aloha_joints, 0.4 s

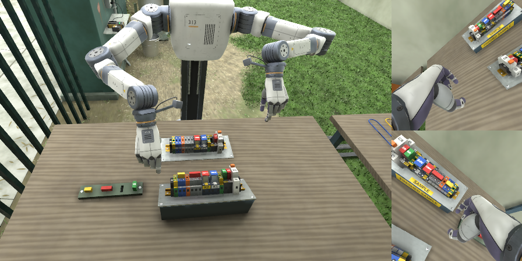R joints 75 36 -70 75 57 -66 36, 718 -208 95, -1 5 -100, 100 6 0, 29, tips 15 16 124, 15 78 125, 7 44 74, -10 40 66, -21 39 59. L joints 89 54 -83 116 59 -79 64, 560 199 153, 0 0 -100, -100 0 0, 26, tips 15 -18 124, 15 -75 125, 7 -43 74, -10 -40 66, -21 -40 59. Torso joints 665. Base. Camera 1140 -158 693, -68 11 -72, 10 99 5
[1.549, 0.935, -1.443, 2.016, 1.033, -1.370, 1.112, 0.28, 0.015, -0.018, 0.124, 0.015, -0.075, 0.125, 0.007, -0.043, 0.074, -0.010, -0.040, 0.066, -0.021, -0.040, 0.059, 1.316, 0.631, -1.218, 1.315, 1.000, -1.145, 0.636, 0.31, 0.015, 0.016, 0.124, 0.015, 0.078, 0.125, 0.007, 0.044, 0.074, -0.010, 0.040, 0.066, -0.021, 0.039, 0.059, 0.665, 0.000, 0.000, 0.000]

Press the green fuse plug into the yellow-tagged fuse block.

[1.549, 0.935, -1.443, 2.016, 1.033, -1.370, 1.111, 0.27, 0.015, -0.017, 0.124, 0.015, -0.075, 0.125, 0.007, -0.043, 0.073, -0.010, -0.040, 0.066, -0.021, -0.040, 0.059, 1.341, 0.607, -1.214, 1.024, 1.093, -1.046, 0.345, 0.31, 0.015, 0.016, 0.124, 0.015, 0.078, 0.125, 0.007, 0.044, 0.074, -0.010, 0.040, 0.066, -0.021, 0.039, 0.060, 0.665, 0.000, 0.000, 0.000]
